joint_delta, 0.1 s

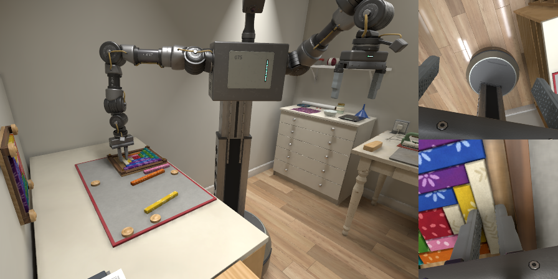R joints 39 99 -118 104 -12 -6 -125, 86 -636 47, 0 0 -100, 53 -85 0, 19. L joints 129 12 -127 79 -72 43 151, 589 183 469, 0 0 -100, 0 -100 0, 110. Torso joints 859. Base. Camera 1197 -325 562, -93 12 -35, 12 99 3

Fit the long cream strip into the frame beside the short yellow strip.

R500500500500500500500515 B500500500
